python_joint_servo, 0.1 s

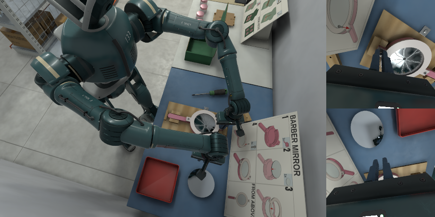R joints 101 -2 -124 43 -57 76 101, 598 -36 135, 0 0 -100, -90 -45 0, 12. L joints 96 22 -124 62 -68 65 164, 583 186 50, 0 -1 -100, -76 -65 1, 8. Torso joints 404. Base. Camera 565 -246 856, -30 34 -89, 75 66 1
right.servo_j([1.755, -0.035, -2.158, 0.748, -0.997, 1.332, 1.765])
right.gripper.move(0.012)
left.servo_j([1.667, 0.376, -2.158, 1.074, -1.190, 1.135, 2.869])
left.gripper.move(0.008)
torso.move(0.404)
base.move(0.000, 0.000, 0.000)

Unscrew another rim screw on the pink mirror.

right.servo_j([1.755, -0.036, -2.158, 0.747, -0.997, 1.333, 1.765])
left.servo_j([1.664, 0.373, -2.157, 1.069, -1.189, 1.142, 2.857])
left.gripper.move(0.005)
